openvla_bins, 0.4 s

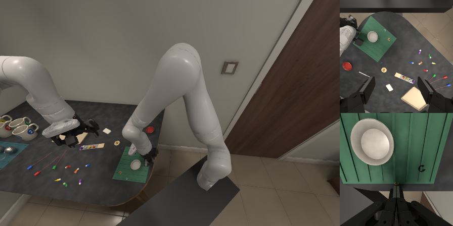R -112 282 681, 12 71 69, 10 -70 71, 0. L -374 117 497, 0 71 70, -83 39 -40, 85. Camera 709, 0 -71 -70

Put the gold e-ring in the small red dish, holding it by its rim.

128 130 130 128 128 128 0 128 128 128 128 128 128 255
